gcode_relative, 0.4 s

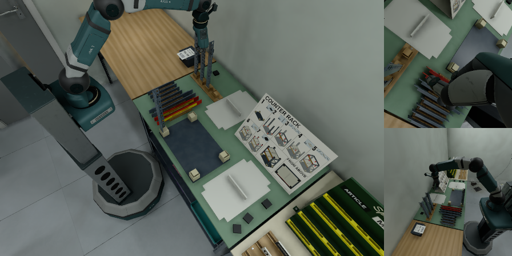R 607 -188 1216, 18 58 -80, -32 -73 -60, 0, tips 49 54 114, 20 39 115, 5 41 112. Base. Camera -94 -798 1908, 40 37 -84, 68 -73 0

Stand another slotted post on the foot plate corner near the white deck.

G91 G1 X70.8 Y6.1 Z-6.9 A-0.6 B-1.9 C0.3 S0.0
